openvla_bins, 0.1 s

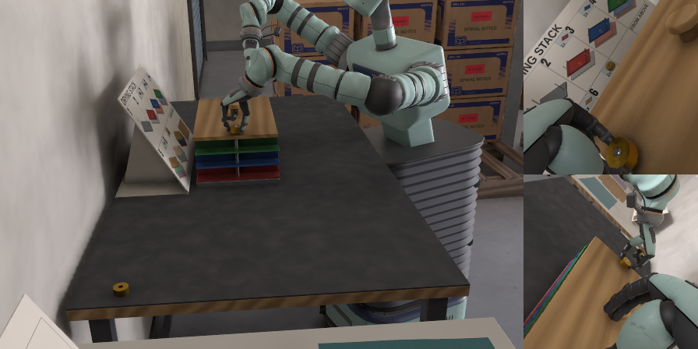R -24 -288 1692, 3 92 38, -15 38 -91, 45, tips 13 11 105, 17 68 105, 3 68 105. L -69 -123 1478, 3 92 39, 96 8 -28, 12, tips 11 -22 104, 12 -58 105, 5 -37 58. Base. Camera 1444, -3 -92 -39

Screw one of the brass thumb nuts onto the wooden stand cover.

128 128 128 128 128 128 142 128 128 128 128 128 128 128 128 128 128 128 128 128 128 128 0 127 128 128 129 128 128 128 128 128 128 128 128
